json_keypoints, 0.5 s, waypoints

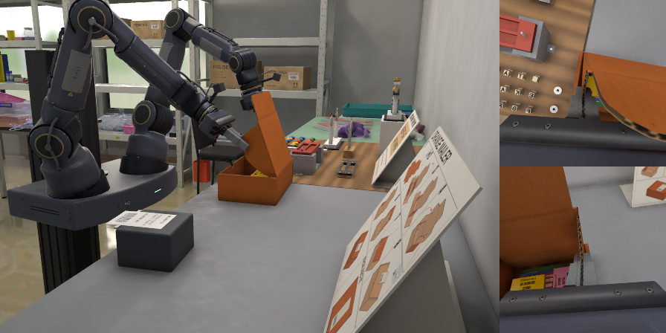R 496 36 979, 81 9 -57, 9 -100 -3, 2. L 461 252 990, 33 6 -94, 25 -97 3, 2. Base. Camera 994 -978 1195, -42 88 -24, 90 43 1
{"right": {"points": [398.6, 24.2, 1048.2, 495.1, 46.5, 979.6, 497.2, 24.6, 978.9]}, "left": {"points": [421.4, 245.2, 1103.5, 463.9, 241.8, 990.8, 458.3, 263.0, 990.2]}, "base": [0.0, 0.0, 0.000]}

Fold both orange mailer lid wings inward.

{"right": {"points": [364.6, 19.6, 989.2, 476.2, 43.2, 950.3, 478.2, 22.9, 949.3]}, "left": {"points": [368.2, 235.7, 1058.4, 440.5, 239.2, 962.2, 435.7, 258.5, 961.3]}, "base": [-0.1, 0.0, 0.000]}
